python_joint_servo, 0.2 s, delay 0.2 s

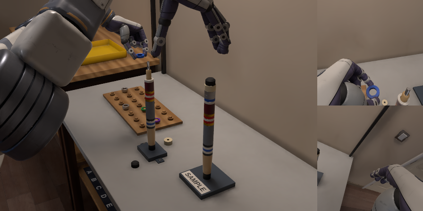R joints 127 39 -83 86 -90 97 -133, 556 -188 1226, 0 0 -100, 100 0 0, 96, tips 15 -12 123, 21 106 124, 4 106 125, -13 107 122, -28 104 102. L joints 93 74 -65 120 75 -78 84, 528 287 1067, 23 -45 -87, -89 -45 0, 12, tips 15 -28 124, 16 -65 125, 7 -45 63, -10 -43 56, -22 -42 50. Torso joints 582. Base. Camera 386 -806 1424, 16 88 -44, 98 -19 -3
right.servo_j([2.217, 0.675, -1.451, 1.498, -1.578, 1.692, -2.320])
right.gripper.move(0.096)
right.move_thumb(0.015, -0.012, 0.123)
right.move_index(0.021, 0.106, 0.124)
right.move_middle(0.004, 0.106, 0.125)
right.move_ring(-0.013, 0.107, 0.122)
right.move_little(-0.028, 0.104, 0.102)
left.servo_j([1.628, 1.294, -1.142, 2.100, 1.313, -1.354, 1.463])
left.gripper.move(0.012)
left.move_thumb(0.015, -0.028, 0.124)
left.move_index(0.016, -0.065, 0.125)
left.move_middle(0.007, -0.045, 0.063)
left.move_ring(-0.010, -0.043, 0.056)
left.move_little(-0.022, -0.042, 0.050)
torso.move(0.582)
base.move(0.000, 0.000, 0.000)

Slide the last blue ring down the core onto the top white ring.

right.servo_j([2.218, 0.674, -1.450, 1.498, -1.578, 1.692, -2.318])
left.servo_j([1.664, 1.084, -1.136, 2.084, 1.244, -1.474, 1.617])
left.gripper.move(0.000)
left.move_thumb(0.017, -0.042, 0.120)
left.move_index(0.018, -0.051, 0.121)
left.move_middle(0.007, -0.044, 0.063)
left.move_little(-0.021, -0.041, 0.051)
